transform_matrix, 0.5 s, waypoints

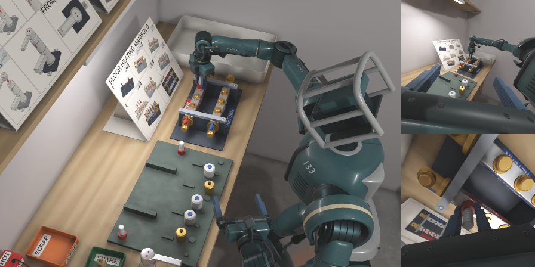R 446 -544 903, 0 0 -100, -59 81 0, 26. L 322 160 1113, 23 -97 -7, -97 -22 -12, 110. Base. Camera 431 953 2241, 0 -68 -74, -100 -5 4
right matrix: -0.808 -0.590 0.003 0.446 -0.590 0.808 0.001 -0.544 -0.003 -0.001 -1.000 0.903; gripper: 0.026
left matrix: -0.101 -0.967 0.234 0.322 -0.095 -0.224 -0.970 0.160 0.990 -0.120 -0.070 1.113; gripper: 0.110
base: 0.000 0.000 0.000

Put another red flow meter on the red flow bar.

right matrix: -0.810 -0.587 0.003 0.446 -0.587 0.810 0.001 -0.544 -0.003 -0.001 -1.000 0.916; gripper: 0.041
